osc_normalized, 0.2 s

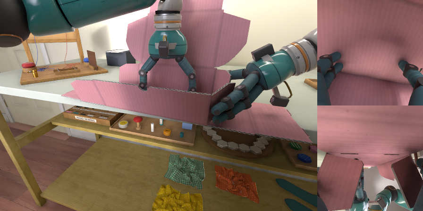R 516 9 813, -4 85 -52, -100 -7 -3, 126, tips 0 -99 128, 12 89 137, -12 100 130. L 553 116 798, 5 0 -100, -10 100 -1, 109, tips 0 64 145, 12 -63 146, -12 -61 146. Base. Head 17 25. Camera 182 27 936, 86 26 -43, 29 -96 0

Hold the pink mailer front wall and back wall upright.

[-0.022, -0.014, -0.004, -0.022, -0.040, 0.036, -1.00, 0.000, 0.000, 0.000, 0.000, 0.016, -0.011, 0.000, 0.000, 0.000, 0.002, 0.002, 0.000, 0.000, 0.000, 0.000, -0.48, 0.000, -0.008, 0.003, 0.000, 0.006, 0.000, 0.000, 0.000, 0.000, 0.000, 0.000, 0.000, 0.000, 0.000]
